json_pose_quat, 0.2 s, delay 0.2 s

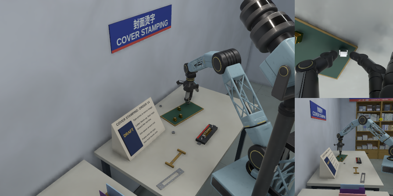R 835 -143 45, 4 -6 -100, 57 -82 7, 28, tips 0 -27 176, 30 121 160, 0 25 178, -30 125 156. Base. Camera -398 897 1067, 74 -41 -53, -49 -87 -2
{"arm": {"position": [0.835, -0.143, 0.045], "rotation": [0.033, 0.954, 0.297, 0.012], "gripper": 0.028, "thumb": [0.000, -0.027, 0.176], "index": [0.030, 0.121, 0.160], "middle": [0.000, 0.025, 0.178], "ring": [-0.030, 0.125, 0.156]}, "base": [0.000, 0.000, 0.000]}

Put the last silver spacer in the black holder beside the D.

{"arm": {"position": [0.835, -0.143, 0.038], "rotation": [0.035, 0.954, 0.297, 0.016], "index": [0.030, 0.126, 0.156], "middle": [0.000, 0.024, 0.178], "ring": [-0.030, 0.125, 0.157]}}
